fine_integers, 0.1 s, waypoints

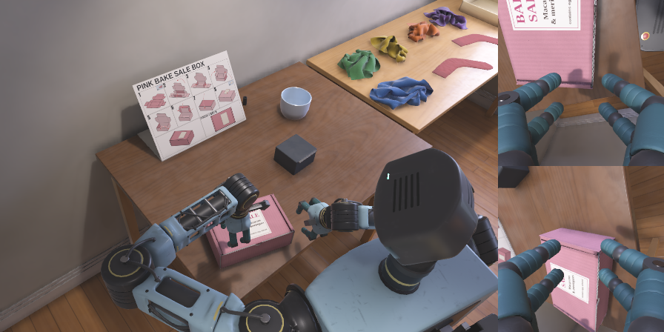R 402 -105 155, 57 -3 -82, -82 5 -57, 40, tips 18 -28 131, 19 28 131, -19 28 131, -19 -28 131. L 434 125 175, 14 -2 -99, -99 6 -15, 41, tips 18 29 131, 19 -28 131, -19 -28 131, -19 28 131. Base. Camera -99 393 1093, 59 -33 -73, -42 -90 7
40247,-10510,15452,-18242,19296,-6071,4000,1842,-2829,13077,1857,2791,13056,-1857,2818,13104,-1857,-2796,13082,43422,12450,17510,-20884,22128,-1708,4057,1833,2876,13064,1857,-2801,13091,-1857,-2787,13142,-1857,2842,13131,0,0,0

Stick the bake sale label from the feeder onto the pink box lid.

40240,-10565,15440,-18239,19301,-6084,4010,1842,-2835,13073,1857,2803,13050,-1857,2829,13098,-1857,-2808,13076,42760,15334,18997,-20978,22049,-1514,4070,1832,2853,13060,1857,-2813,13085,-1857,-2799,13136,-1857,2851,13117,18,-42,3
